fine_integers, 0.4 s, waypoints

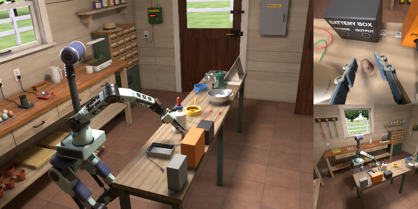R 625 332 84, 59 25 -77, 39 -92 -1, 46. Base. Camera 1196 -1373 1078, -37 84 -40, 92 37 -7
62469,33247,8365,-27758,-5524,-9966,4581,0,0,0

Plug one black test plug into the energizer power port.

62394,33432,6965,-27864,-5488,-9963,4581,15,-49,2
